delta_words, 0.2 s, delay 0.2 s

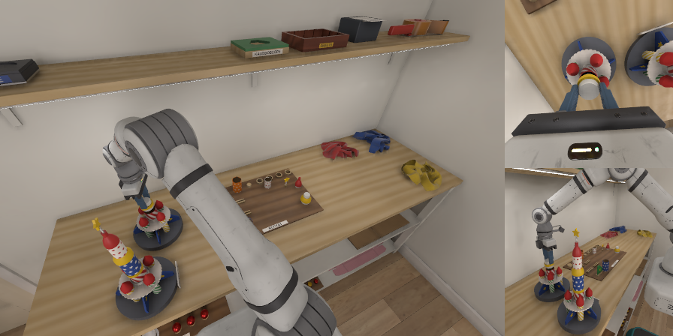R -400 614 512, 1 100 0, 15 0 -99, 39. Camera 1586, 0 66 75, 100 0 0

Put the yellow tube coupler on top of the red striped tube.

R right 1 down 2 tipleft 2 close 5
